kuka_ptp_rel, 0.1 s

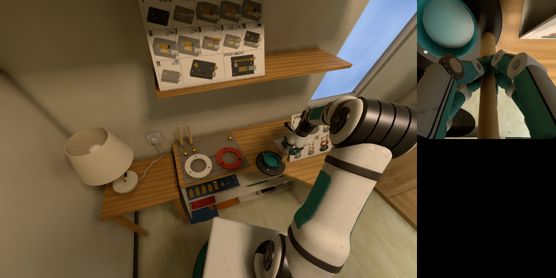R joints 15 33 97 1 50 101, 603 -138 134, 0 1 -100, -43 -90 -1, 8, tips 0 -11 147, 11 -6 146, 10 8 146, -3 12 146, -10 -1 146. Torso joints 674. Camera 19 202 817, 64 13 -75, 20 -98 0

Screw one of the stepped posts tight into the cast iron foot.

PTP_REL {A1 -0.08, A2 -0.07, A3 0.12, A4 -0.23, A5 -0.17, A6 3.95}
GRIP(33.3)
SET_index({index_x -0.4, index_y 0.5, index_z -1.0})
SET_middle({middle_x -1.0, middle_y -0.6, middle_z -1.0})
SET_ring({ring_x 0.0, ring_y -1.0, ring_z -1.0})
SET_little({little_x 1.0, little_y 0.0, little_z -1.0})
